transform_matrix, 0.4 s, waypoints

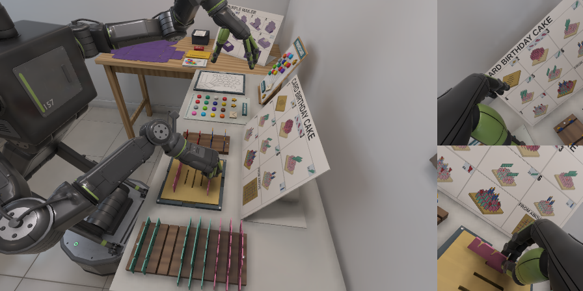R 572 -35 61, 16 9 -98, 97 14 17, 0, tips 15 40 124, 24 53 125, 6 53 124, -10 43 56, -22 42 51. L 580 191 322, 0 0 -100, -100 0 0, 96, tips 15 12 123, 21 -106 124, 4 -106 125, -13 -107 122, -28 -104 102. Base. Camera 667 -439 591, -13 70 -70, 97 22 5
right matrix: -0.155 0.975 0.161 0.572 0.986 0.143 0.088 -0.035 0.062 0.173 -0.983 0.061; gripper: 0.000; thumb: 0.015 0.040 0.124; index: 0.024 0.053 0.125; middle: 0.006 0.053 0.124; ring: -0.010 0.043 0.056; little: -0.022 0.042 0.051
left matrix: 0.000 -1.000 -0.002 0.580 -1.000 0.000 0.000 0.191 0.000 0.002 -1.000 0.322; gripper: 0.096; thumb: 0.015 0.012 0.123; index: 0.021 -0.106 0.124; middle: 0.004 -0.106 0.125; ring: -0.013 -0.107 0.122; little: -0.028 -0.104 0.102
base: 0.000 0.000 0.000

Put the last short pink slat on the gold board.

right matrix: -0.156 0.973 0.171 0.572 0.988 0.153 0.029 -0.033 0.002 0.173 -0.985 0.055; thumb: 0.015 0.052 0.119; index: 0.023 0.048 0.123; middle: 0.006 0.047 0.122; ring: -0.010 0.044 0.055
left matrix: 0.000 -1.000 -0.003 0.580 -1.000 0.000 0.001 0.191 -0.001 0.003 -1.000 0.322
